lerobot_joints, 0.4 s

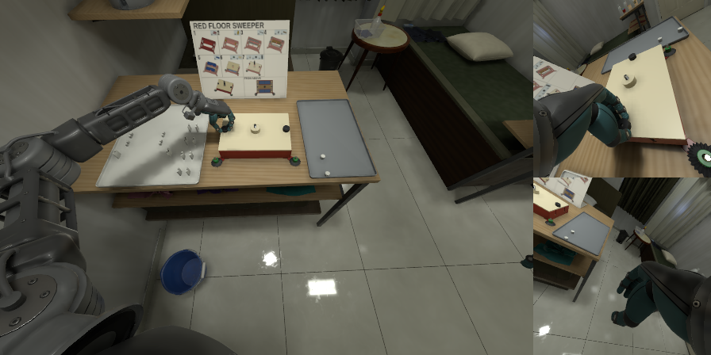R joints 64 98 -50 120 96 -64 8, 451 -409 1076, 0 0 -100, 95 30 0, 36, tips 15 21 124, 24 72 126, 6 72 125, -10 41 66. L joints 61 73 -63 89 95 -54 -22, 581 428 917, -1 0 -100, -85 53 1, 19, tips 16 -30 124, 24 -62 125, 5 -65 125, -10 -42 56. Torso joints 298. Base. Head 29 61. Camera 217 32 1444, 42 23 -88, 49 -87 0
{"right_j1.pos": 64.3, "right_j2.pos": 97.5, "right_j3.pos": -49.6, "right_j4.pos": 120.4, "right_j5.pos": 95.6, "right_j6.pos": -64.3, "right_j7.pos": 8.3, "right_grip.pos": 37, "right_thumb_x.pos": 15.1, "right_thumb_y.pos": 21.5, "right_thumb_z.pos": 124.1, "right_index_x.pos": 24.0, "right_index_y.pos": 72.4, "right_index_z.pos": 125.7, "right_middle_x.pos": 5.9, "right_middle_y.pos": 72.3, "right_middle_z.pos": 125.3, "right_ring_x.pos": -9.9, "right_ring_y.pos": 40.6, "right_ring_z.pos": 65.6, "left_j1.pos": 61.2, "left_j2.pos": 72.9, "left_j3.pos": -63.4, "left_j4.pos": 88.7, "left_j5.pos": 94.8, "left_j6.pos": -54.1, "left_j7.pos": -22.2, "left_grip.pos": 19, "left_thumb_x.pos": 15.7, "left_thumb_y.pos": -29.8, "left_thumb_z.pos": 123.5, "left_index_x.pos": 24.3, "left_index_y.pos": -61.9, "left_index_z.pos": 125.0, "left_middle_x.pos": 5.5, "left_middle_y.pos": -65.1, "left_middle_z.pos": 124.6, "left_ring_x.pos": -9.9, "left_ring_y.pos": -42.3, "left_ring_z.pos": 55.7, "t1.pos": 298.3, "forward.pos": 0.0, "left.pos": 0.0, "turn_left.pos": 0.0, "pan.pos": 29.2, "tilt.pos": 61.4}

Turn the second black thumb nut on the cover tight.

{"right_j1.pos": 64.4, "right_j2.pos": 97.3, "right_j3.pos": -49.5, "right_j4.pos": 120.2, "right_j5.pos": 95.5, "right_j6.pos": -64.5, "right_j7.pos": 8.3, "right_grip.pos": 38, "right_thumb_x.pos": 14.7, "right_thumb_y.pos": 20.7, "right_thumb_z.pos": 124.3, "right_index_x.pos": 24.0, "right_index_y.pos": 72.3, "right_index_z.pos": 125.7, "right_middle_x.pos": 6.0, "right_middle_y.pos": 72.8, "right_middle_z.pos": 125.4, "right_ring_x.pos": -9.9, "right_ring_y.pos": 40.5, "right_ring_z.pos": 65.1, "left_j1.pos": 67.1, "left_j2.pos": 58.3, "left_j3.pos": -61.7, "left_j4.pos": 62.5, "left_j5.pos": 111.2, "left_j6.pos": -83.4, "left_j7.pos": -77.8, "left_grip.pos": 4, "left_thumb_x.pos": 15.3, "left_thumb_y.pos": -49.4, "left_thumb_z.pos": 117.0, "left_index_x.pos": 22.5, "left_index_y.pos": -52.5, "left_index_z.pos": 121.9, "left_middle_x.pos": 5.8, "left_middle_y.pos": -55.5, "left_middle_z.pos": 121.1, "left_ring_x.pos": -9.9, "left_ring_y.pos": -43.0, "left_ring_z.pos": 55.5, "t1.pos": 297.4, "forward.pos": 0.0, "left.pos": 0.0, "turn_left.pos": 0.0, "pan.pos": 29.2, "tilt.pos": 61.4}
